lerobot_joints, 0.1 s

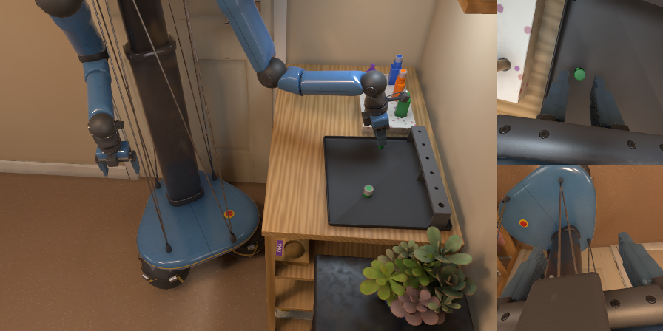R joints 8 -42 128 0 -94 12, 147 -225 807, -14 2 -99, -35 -94 3, 94. L joints 42 19 85 -6 -90 -156, 450 583 871, 10 24 -97, 92 -39 0, 29. Torso joints 717. Base. Camera 1224 -178 1821, -65 25 -72, 40 92 -5
{"right_j1.pos": 8.0, "right_j2.pos": -42.0, "right_j3.pos": 128.2, "right_j4.pos": 0.1, "right_j5.pos": -94.2, "right_j6.pos": 12.4, "right_grip.pos": 100, "left_j1.pos": 42.1, "left_j2.pos": 18.5, "left_j3.pos": 84.9, "left_j4.pos": -6.2, "left_j5.pos": -89.7, "left_j6.pos": -155.7, "left_grip.pos": 31, "t1.pos": 716.8, "forward.pos": 0.0, "left.pos": 0.0, "turn_left.pos": 0.0}

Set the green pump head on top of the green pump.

{"right_j1.pos": 7.9, "right_j2.pos": -42.0, "right_j3.pos": 128.2, "right_j4.pos": 0.1, "right_j5.pos": -94.2, "right_j6.pos": 12.6, "right_grip.pos": 100, "left_j1.pos": 42.2, "left_j2.pos": 18.7, "left_j3.pos": 84.1, "left_j4.pos": -6.3, "left_j5.pos": -89.0, "left_j6.pos": -155.4, "left_grip.pos": 31, "t1.pos": 716.8, "forward.pos": -0.2, "left.pos": 0.0, "turn_left.pos": 0.0}
